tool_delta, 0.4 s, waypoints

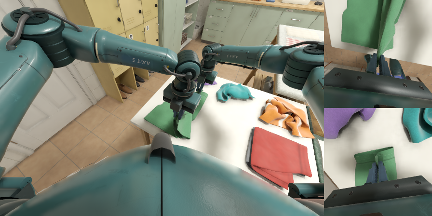R 207 452 491, -1 100 0, 85 0 -53, 6. L 62 374 261, 0 100 -1, 85 0 -53, 9. Base. Head 0 52. Camera 1332, 0 78 62, 100 0 0

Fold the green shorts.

R500497501499500500499 L500489505497500500496 B500500500
